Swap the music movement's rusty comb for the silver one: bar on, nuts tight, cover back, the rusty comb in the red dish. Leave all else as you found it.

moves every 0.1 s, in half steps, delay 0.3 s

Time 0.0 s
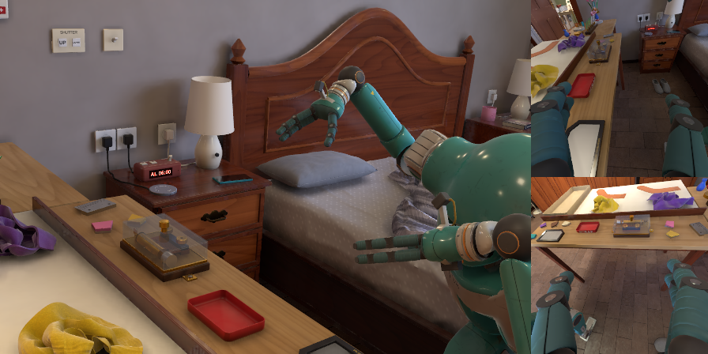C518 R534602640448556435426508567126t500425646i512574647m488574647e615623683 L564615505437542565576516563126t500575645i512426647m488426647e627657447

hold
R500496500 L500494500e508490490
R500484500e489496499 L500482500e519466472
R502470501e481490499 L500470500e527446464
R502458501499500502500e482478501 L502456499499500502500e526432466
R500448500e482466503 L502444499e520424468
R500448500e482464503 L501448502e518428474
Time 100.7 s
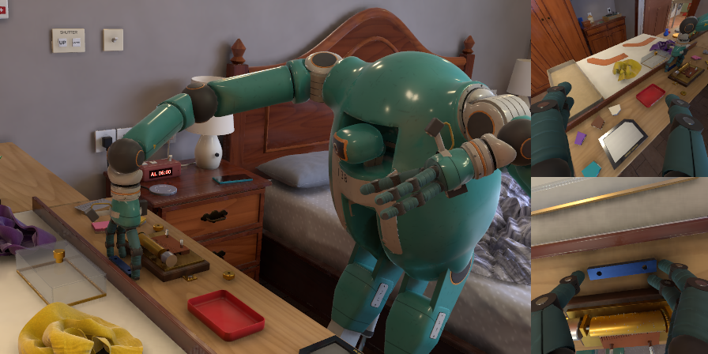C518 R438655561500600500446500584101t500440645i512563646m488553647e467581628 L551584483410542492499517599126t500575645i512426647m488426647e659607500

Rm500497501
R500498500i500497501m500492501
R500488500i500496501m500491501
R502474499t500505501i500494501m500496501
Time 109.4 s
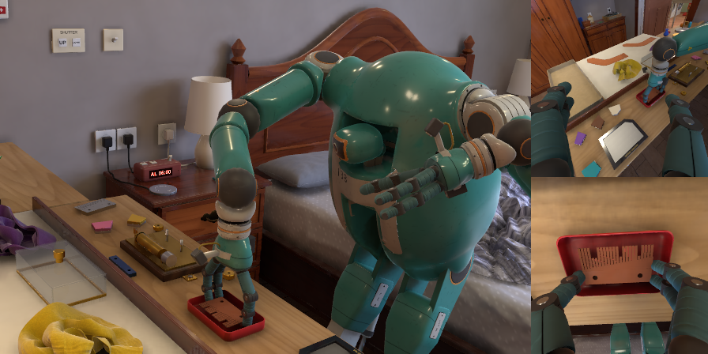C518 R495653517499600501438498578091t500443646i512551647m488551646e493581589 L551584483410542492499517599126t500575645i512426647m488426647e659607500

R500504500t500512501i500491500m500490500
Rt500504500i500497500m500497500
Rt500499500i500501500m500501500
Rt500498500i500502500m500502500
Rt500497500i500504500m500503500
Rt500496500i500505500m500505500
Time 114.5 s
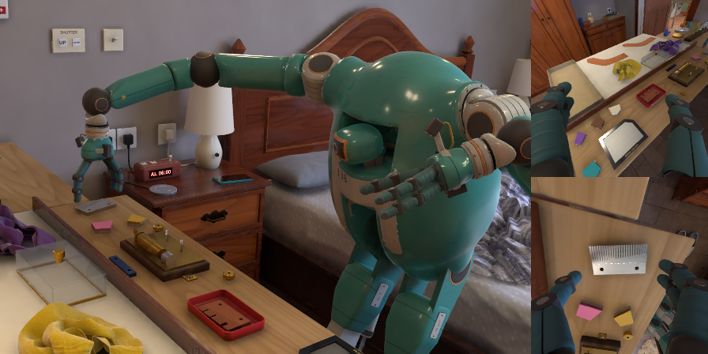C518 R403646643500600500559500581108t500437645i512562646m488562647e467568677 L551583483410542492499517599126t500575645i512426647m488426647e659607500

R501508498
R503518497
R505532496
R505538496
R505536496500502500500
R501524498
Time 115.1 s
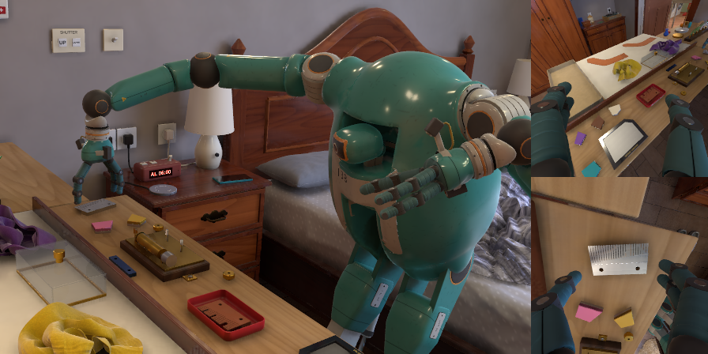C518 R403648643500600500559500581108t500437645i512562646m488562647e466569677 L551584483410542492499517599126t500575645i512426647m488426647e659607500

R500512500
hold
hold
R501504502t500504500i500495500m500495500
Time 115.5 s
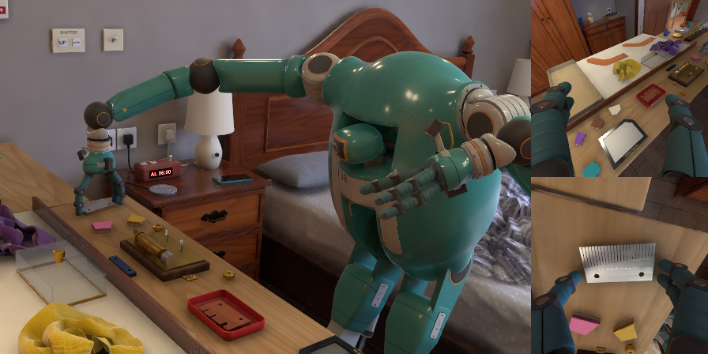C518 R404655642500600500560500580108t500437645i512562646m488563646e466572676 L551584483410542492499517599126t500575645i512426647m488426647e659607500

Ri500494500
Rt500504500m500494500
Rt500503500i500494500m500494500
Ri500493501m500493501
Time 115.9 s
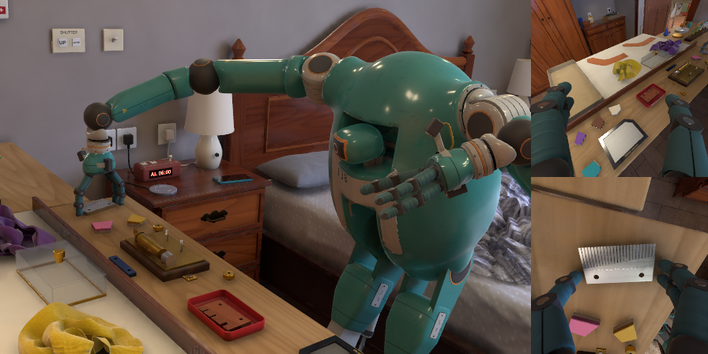C518 R404655642500600500560500580106t500438645i512561646m488562646e466573676 L551584483410542492499517599126t500575645i512426647m488426647e659607500

Rt500497500i500493501m500493501
Rt500497500i500493501m500493501
hold
Ri500494500m500494500
Ri500494500m500494500
Ri500494500
Ri500494501m500494501
Ri500498501m500493501
hold
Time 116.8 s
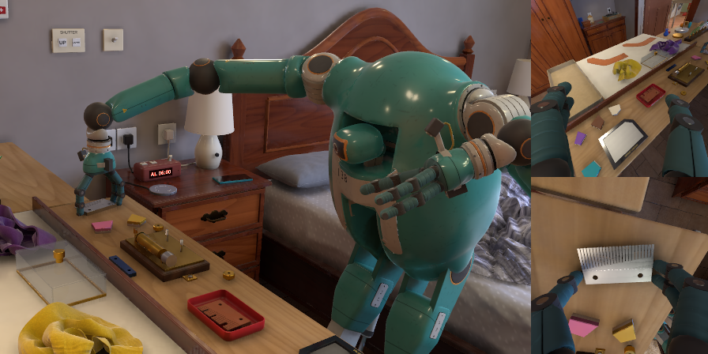C518 R404655643500600501560499580097t500438646i512552646m488553646e466573676 L551584483410542492499517599126t500575645i512426647m488426647e659607500

hold
Rt500506500i500497500m500498500
Rt500511501i500494501m500494501
Rt500515501i500490501m500490501
Rt500516501i500487500m500487500
Ri500486500m500486500
Ri500485500m500485500
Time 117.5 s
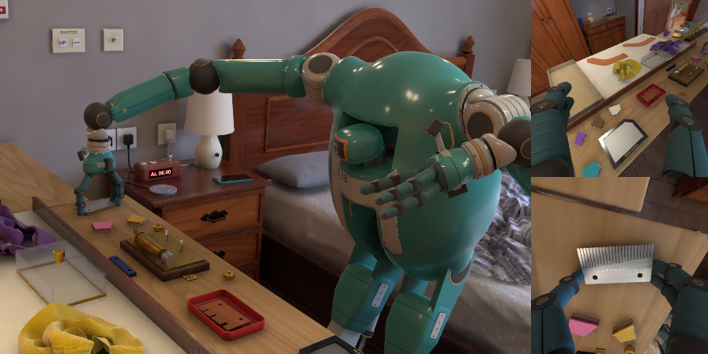C518 R404655642500600501560499580092t500442646i512552646m488552646e466572676 L551584483410542492499517599126t500575645i512426647m488426647e659607500

Ri500486500
hold
R499502498
R499492496
R499476496498498501500
R503446495498488501500
R511426489501478502500
R526422472501466502500
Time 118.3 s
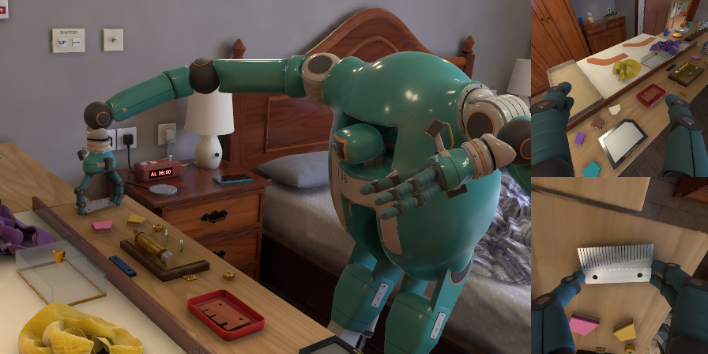C518 R404654642500600500560500580091t500442646i512550647m488550647e466572676 L551584483410542492499517599126t500575645i512426647m488426647e659607500

R541432454500458500500
R556454433499454498500
R569476419499454498500
R578492413500454500500
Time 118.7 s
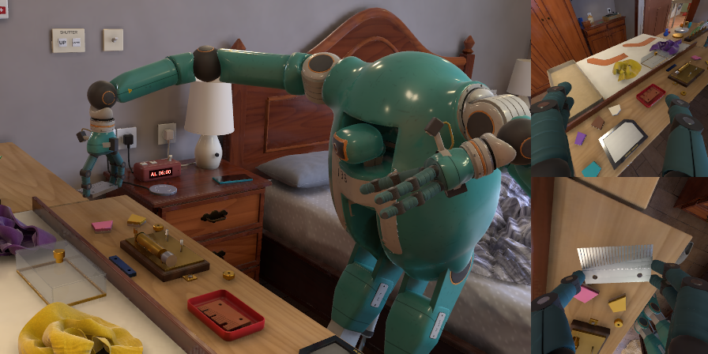C518 R408639638499600500542500591091t500442646i512550647m488550647e467565680 L551583483410542492499517599126t500575645i512426647m488426647e659607500

R579496410500456500500e492496479
R581500410500456500500e490500470
R581500408500454500500e488506462
R579500410499454498500
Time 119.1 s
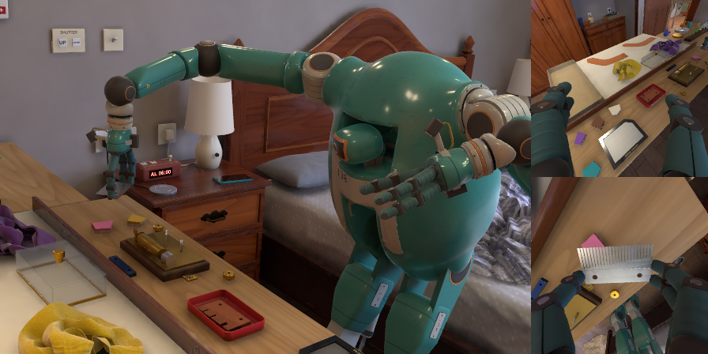C518 R424635620500600500508500600091t500442646i512550647m488550647e468561680 L551584483410542492499517599126t500575645i512426647m488426647e659607500

R579500410499456498500
R576500413500458500500
R573502418500458500500
R564510429499462498500
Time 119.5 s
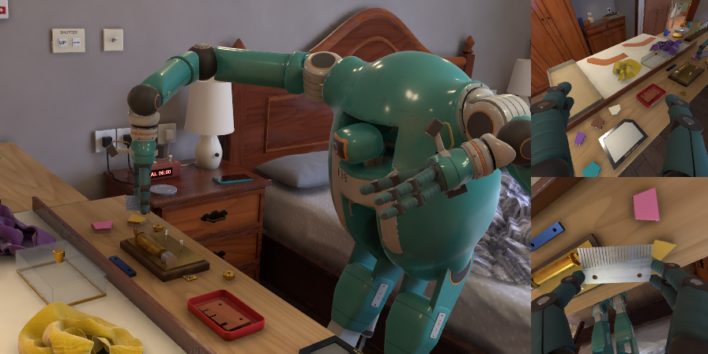C518 R442635600500600500474500596091t500442646i512550647m488550647e465562672 L551584483410542492499517599126t500575645i512426647m488426647e659607501

R552516440498468499500
R532522464498476501500
R516522483500484500500
R505516495
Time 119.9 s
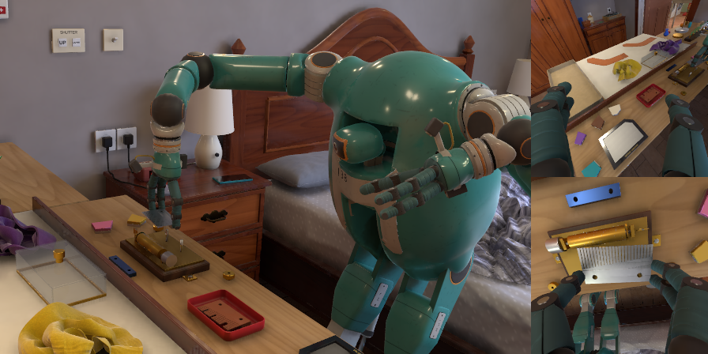C518 R457636583500600500446500584091t500442646i512550647m488550647e462566659 L551584483410542492499517599126t500575645i512426647m488426647e659607501

hold
hold
hold
hold
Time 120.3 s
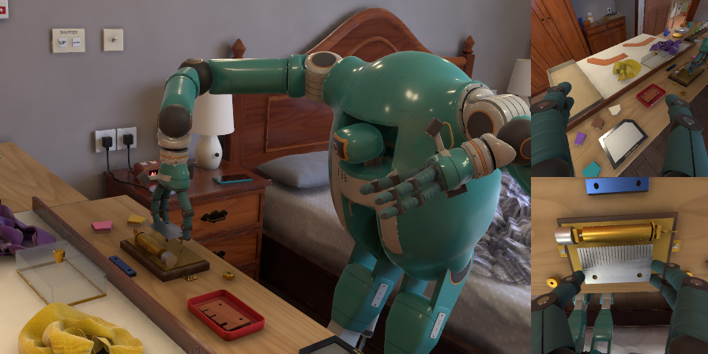C518 R460640579500600500438500578091t500442646i512550647m488550647e462570653 L551584483410542492499517599126t500575645i512426647m488426647e659607501

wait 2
R501502502
R501506504
R501508504
R501506502499502502500
R501506502
R500508500500500500500
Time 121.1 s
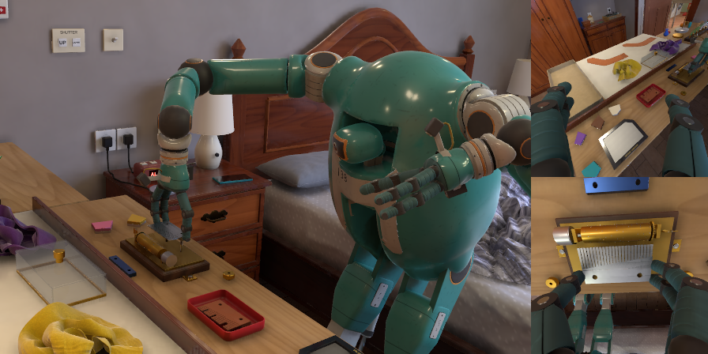C518 R460641580500600500438500578091t500442646i512550647m488550647e462570654 L551584483410542492499517599126t500575645i512426647m488426647e659607501

hold
hold
hold
R500504500
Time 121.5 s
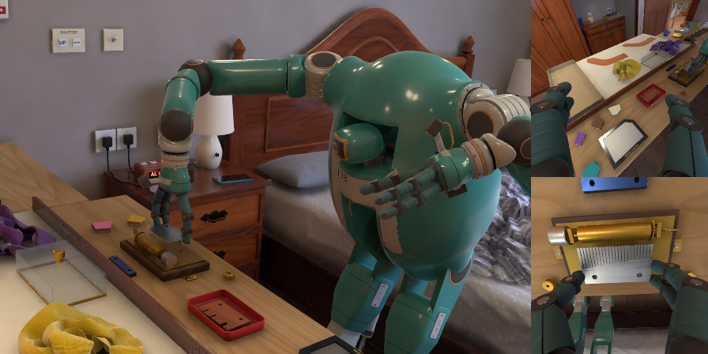C518 R460643580499600499439500579091t500442646i512550647m488550647e462571654 L551584483410542492499517599126t500575645i512426647m488426647e659607501

R500510500
R500514500
R500512500
R501506502
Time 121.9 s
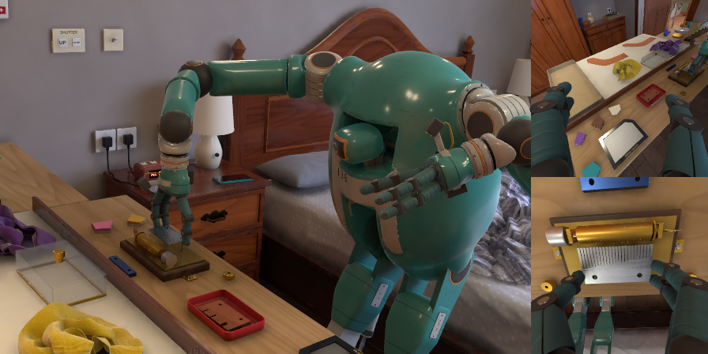C518 R460644580500600500438500579091t500442646i512550647m488550647e462571654 L551584483410542492499517599126t500575645i512426647m488426647e659607501

hold
hold
R500506500
R500512500
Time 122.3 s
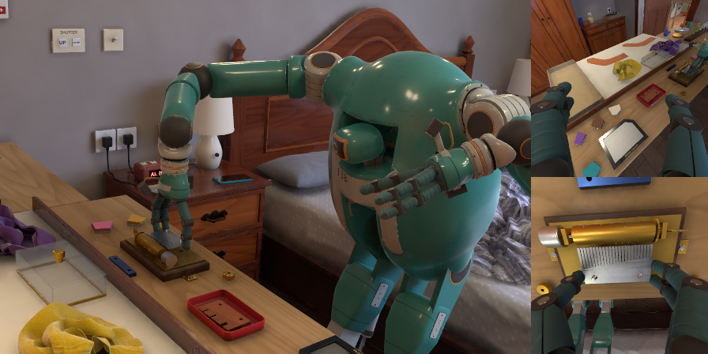C518 R460646580500600500438500579091t500442646i512550647m488550647e463572654 L551584483410542492499517599126t500575645i512426647m488426647e659607501

R500514500
R500514500
hold
hold
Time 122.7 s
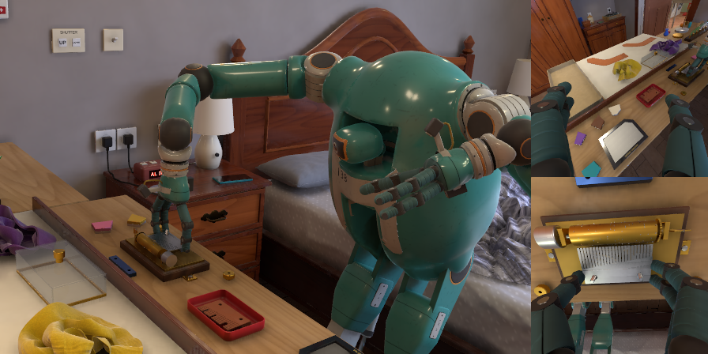C518 R460648580500600500438500579091t500442646i512550647m488550647e463573654 L551584483410542492499517599126t500575645i512426647m488426647e659607501

R500502500t500512501i500491500m500491500
Rt500504500i500497500m500497500
Rt500499500i500501500m500501500
Rt500498500i500502500m500502500
Rt500497500i500504500m500504500
Rt500496500i500505500m500505500
Rt500494500i500510500m500512500
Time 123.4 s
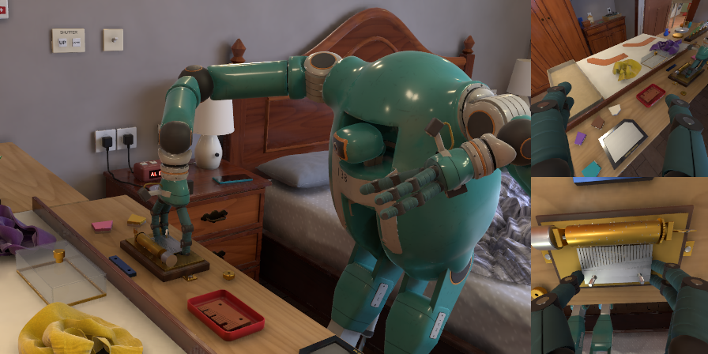C518 R460649580499600500438500579093t500440645i512551647m488551646e463574653 L551584483410542492499517599126t500575645i512426647m488426647e659607501

Rt500498500m500513500
Rm500512499
Rt500502500m500508499
Rm500501500
Ri500501500m500497500
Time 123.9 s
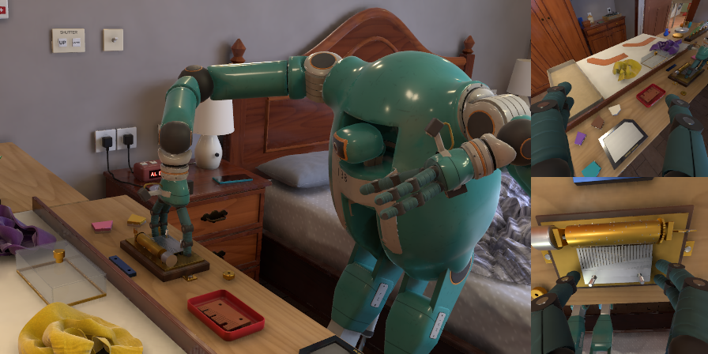C518 R460649580500600500438500579108t500434645i512560647m488560647e463574653 L551584483410542492499517599126t500575645i512426647m488426647e659607501

R500498500m500495501
R500486500i500501500
R500468500e497476503
R495446495m500499500
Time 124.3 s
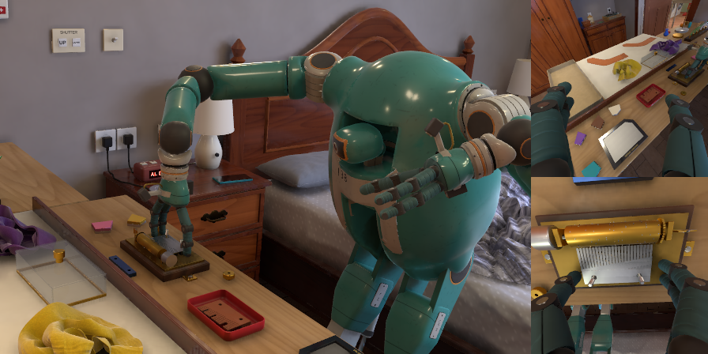C518 R460649580500600500438500579109t500436645i512562647m488565646e463574653 L551584483410542492499517599126t500575645i512426647m488426647e659607501

R486434487500502500500
R457448464500506500500
R428472441499508498500t500501500
R419498431501508498500
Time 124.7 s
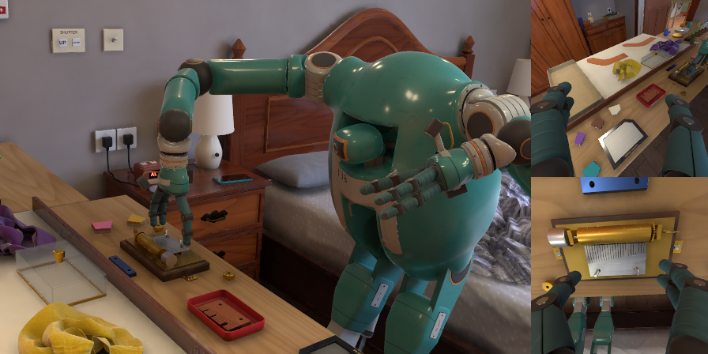C518 R459641580499600499439500579109t500436645i512562647m488562647e462570654 L551584483410542492499517599126t500575645i512426647m488426647e659607500

R423518436502508499500
R446540455501506502500
R468554475499504502500
R484552488499504502500
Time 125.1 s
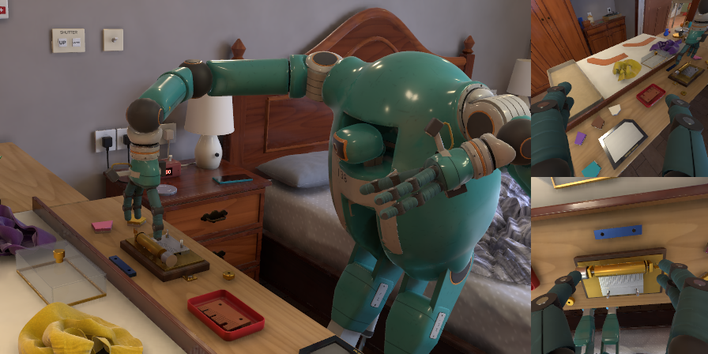C518 R444636567501600500443500582108t500437645i512562647m488562647e463569642 L551584483410542492499517599126t500575645i512426647m488426647e659607500

R492538494
R497520497
hold
R501500502500502500500
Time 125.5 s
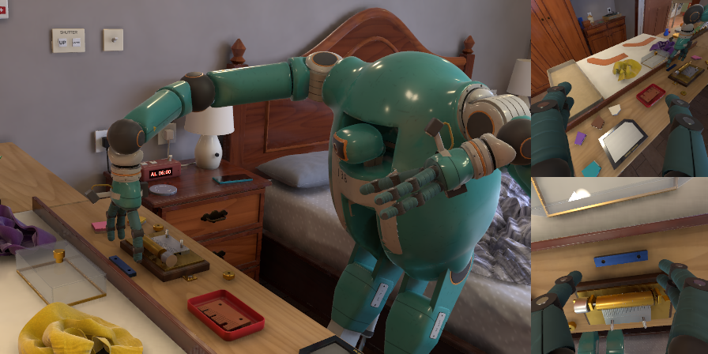C518 R438646562500600500446500584107t500437645i512562647m488562647e465575631 L551584483410542492499517599126t500575645i512426647m488426647e659607500

hold
R500500500
hold
hold
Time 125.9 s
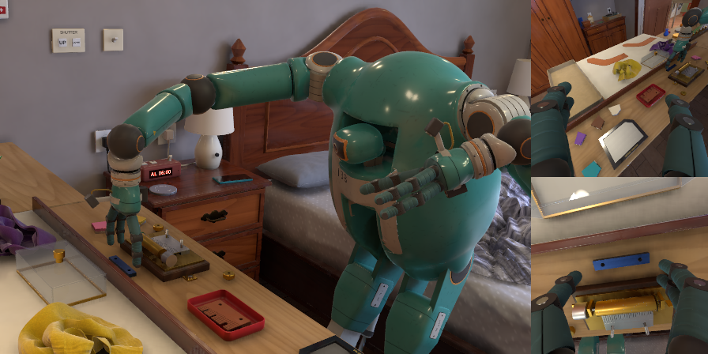C518 R438648562500600500447500585107t500437645i512562647m488562647e466576630 L551583483410542492499517599126t500575645i512426647m488426647e659607500

hold
R497516503
R495532505
R497540505
R500534500
R500520500
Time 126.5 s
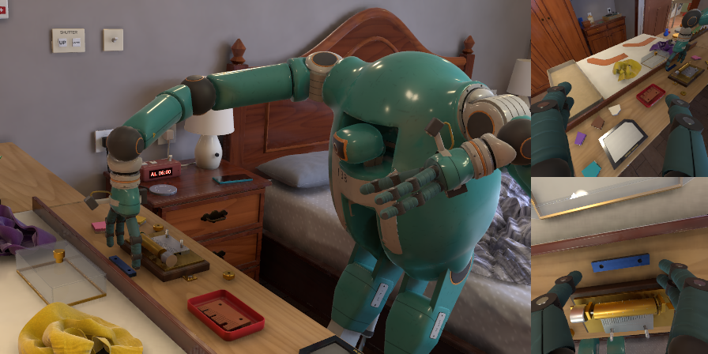C518 R437650562500600500447500585107t500437645i512562647m488562647e466576630 L551584483410542492499517599126t500575645i512426647m488426647e659607500

hold
Rt500505500i500495500m500495500
hold
Ri500495500m500494500
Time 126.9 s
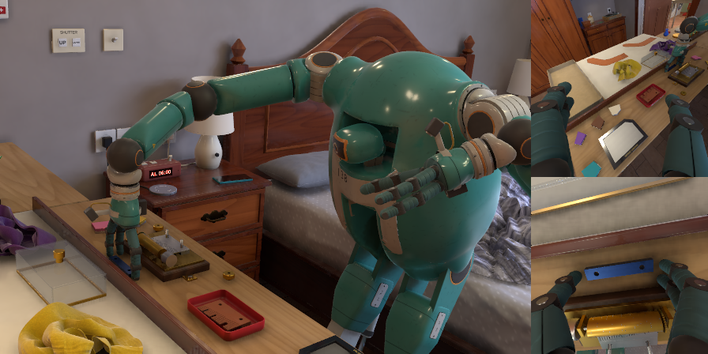C518 R437655562500600500447500585108t500437645i512563647m488562646e467580629 L551583483410542492499517599126t500575645i512426647m488426647e659607500

Ri500494500m500494500
Rt500502500i500494500m500493500
Rt500498501i500493501m500493501
Rt500497500i500493501m500493501
Ri500493501m500492501
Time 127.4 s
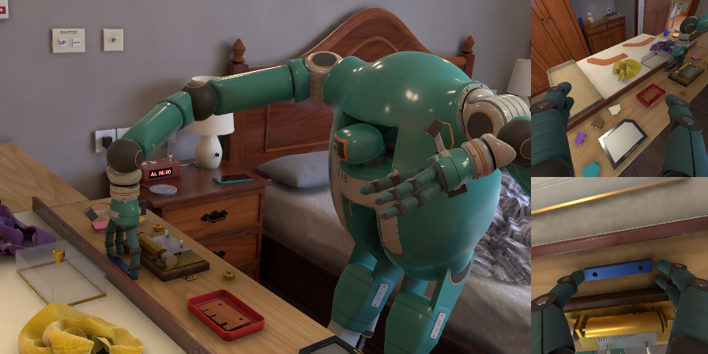C518 R437655562499600501447499585099t500442645i512558646m488558646e467580629 L551584483410542492499517599126t500575645i512426647m488426647e659607500

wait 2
Ri500494500m500493500
hold
Ri500494500
Ri500493501m500493501
Rm500493501
Ri500493501
Rm500494500
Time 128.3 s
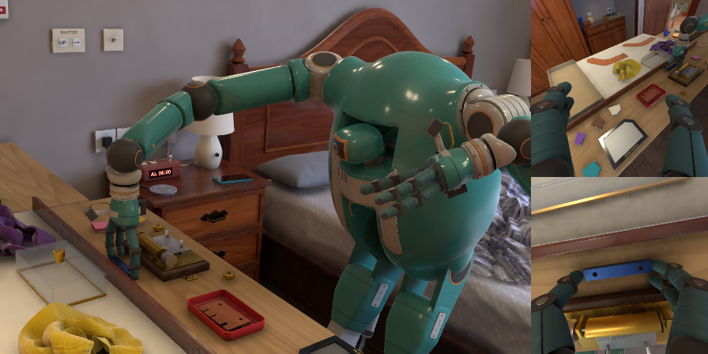C518 R437655562499600501447499585096t500439645i512552646m488551646e467580629 L551584483410542492499517599126t500575645i512426647m488426647e659607500

hold
Ri500499500m500494500
Rm500494501
Rm500494501
hold
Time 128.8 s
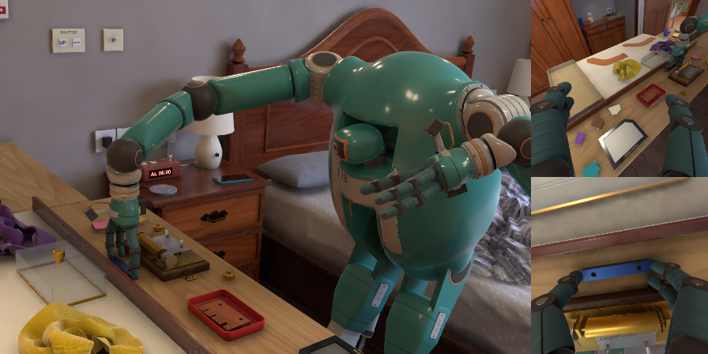C518 R437655563499600501447499585093t500439645i512550646m488546646e467580629 L551584483410542492499517599126t500575645i512426647m488426647e659607500

Ri500499500
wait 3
Rt500510500i500497500m500497500
Rt500516500i500492500m500493500
Rt500520500i500488500m500488499
Ri500485500m500486499
Ri500481500
Rt500515500m500494500
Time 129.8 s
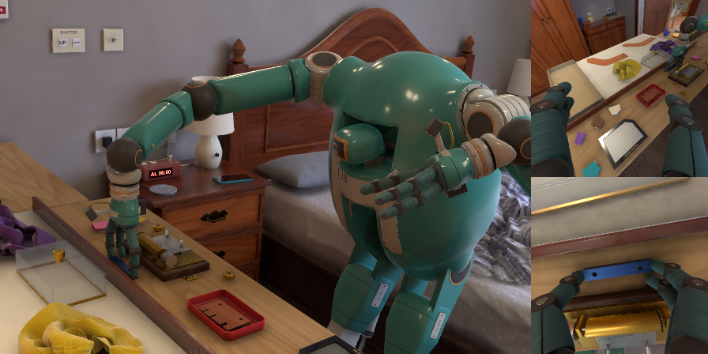C518 R437655562499600501447499585088t500443645i512551646m488545646e467580629 L551584483410542492499517599126t500575645i512426647m488426647e659607500

Ri500483500m500501501
Rt500515500m500503501
Ri500482500
R501498502i500479500
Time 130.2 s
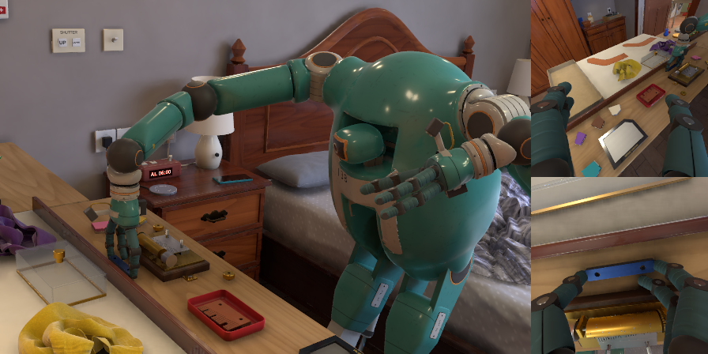C518 R437655562499600500447499585080t500447645i512554646m488533645e467580629 L551583483410542492499517599126t500575645i512426647m488426647e659607500

R501486502
R502462501
R507434504t500512501m500496500
R520422513
R536422527
R557442543
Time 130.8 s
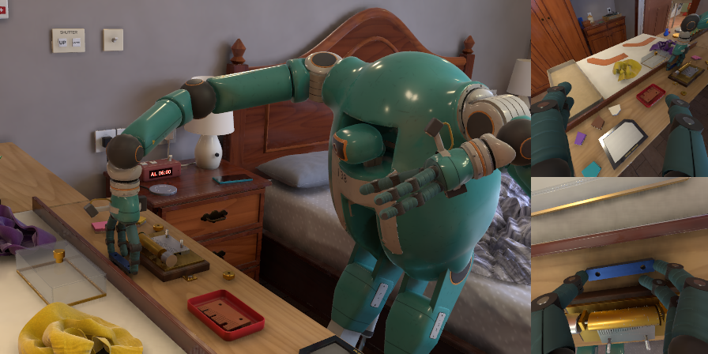C518 R437652562500600500447500585081t500447645i512554646m488536646e466578630 L551584483410542492499517599126t500575645i512426647m488426647e659607500

R577470556
R583496560
R573512555
R554524539
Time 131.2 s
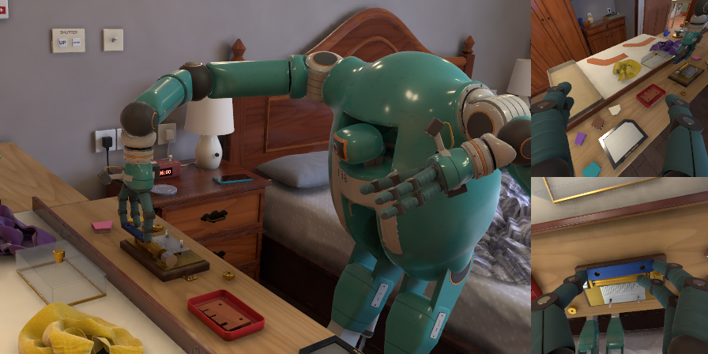C518 R445636568500600500447500585079t500446645i512553646m488532646e463569641 L551583483410542492499517599126t500575645i512426647m488426647e659607500

R530528521
R512522507
R502512501
hold
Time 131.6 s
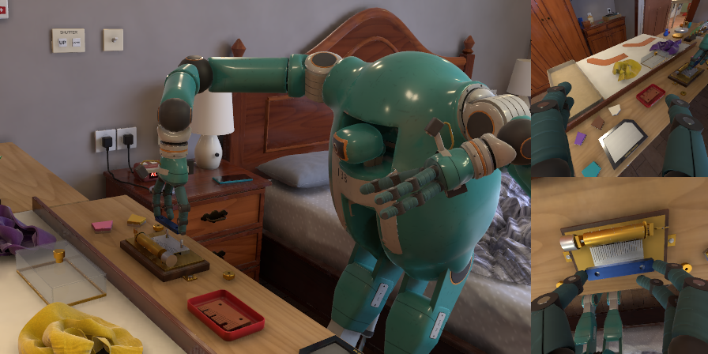C518 R461638580500600500447500585079t500446645i512553646m488532646e462568654 L551583483410542492499517599126t500575645i512426647m488426647e659607500

hold
hold
hold
hold
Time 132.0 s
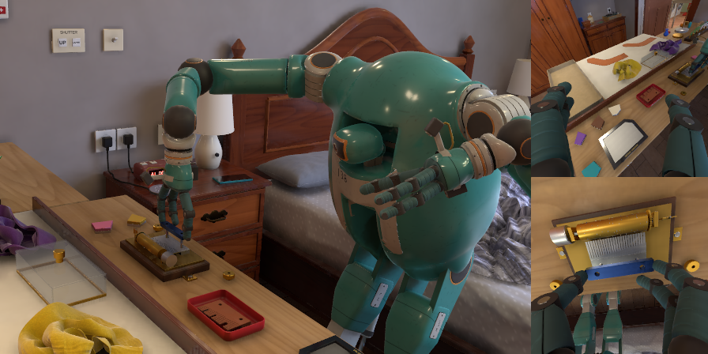C518 R462641581500600500447500585079t500446645i512553646m488532646e462570655 L551583483410542492499517599126t500575645i512426647m488426647e659607500

hold
R502504499
R502508499501502502500
R502510499
R499508498
R500506500
R500502500
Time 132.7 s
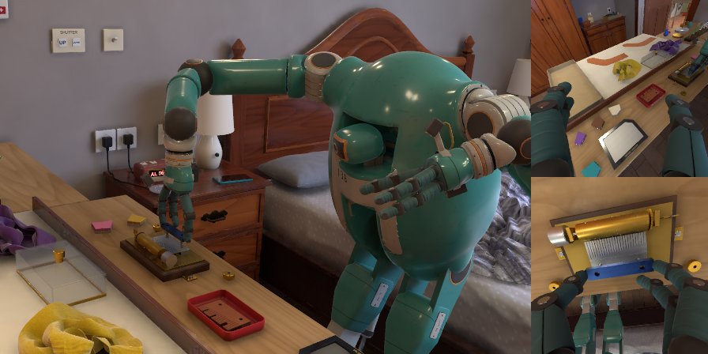C518 R463642581499600500448500585079t500446645i512553646m488532646e462570655 L551584483410542492499517599126t500575645i512426647m488426647e659607500

hold
hold
R500506500
R500514500
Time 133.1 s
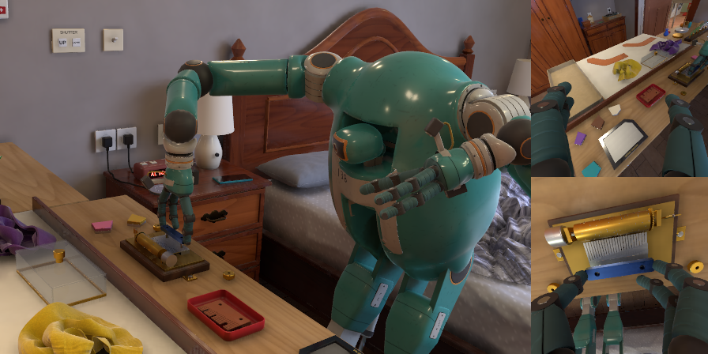C518 R463643581499600500448500585079t500446645i512553646m488532646e462571654 L551584483410542492499517599126t500575645i512426647m488426647e659607500

R500518500
R500518500
hold
hold
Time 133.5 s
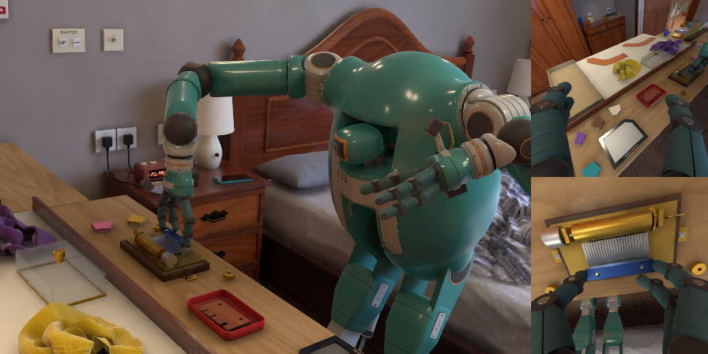C518 R463645581499600500448500585079t500446645i512553646m488532646e462572654 L551584483410542492499517599126t500575645i512426647m488426647e659607500

hold
R500500500
Rt500510500i500485500
Rt500503500i500495500
Rt500499500i500501500m500501500
Rt500498500i500502500m500503500
R500500500t500497500i500503500m500504500
Rt500496500i500504500m500505500
Rt500491499i500511500m500520500
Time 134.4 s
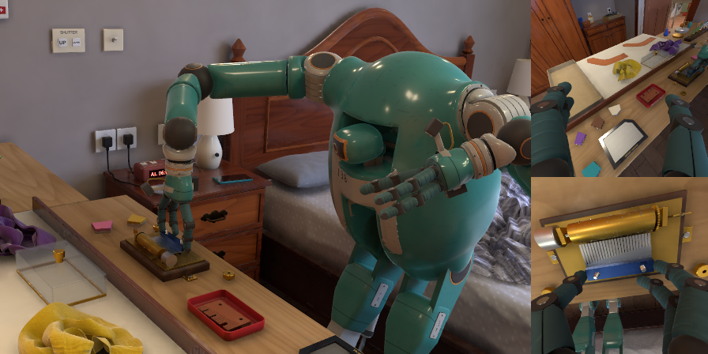C518 R463647581499600500448500585081t500445645i512555646m488532646e463573654 L551584483410542492499517599126t500575645i512426647m488426647e659607500

Rt500491500i500511501m500527501
Rt500496500i500506500m500523500
Ri500499500
Ri500496500
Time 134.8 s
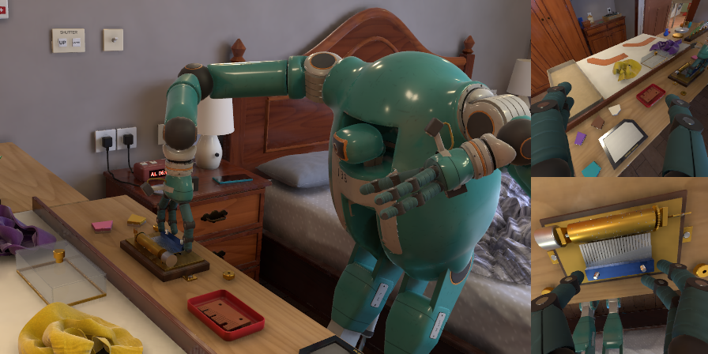C518 R463647581499600500448500585097t500439645i512562646m488543647e463573654 L551584483410542492499517599126t500575645i512426647m488426647e659607500

Ri500497500
Rm500501500
hold
R500498500
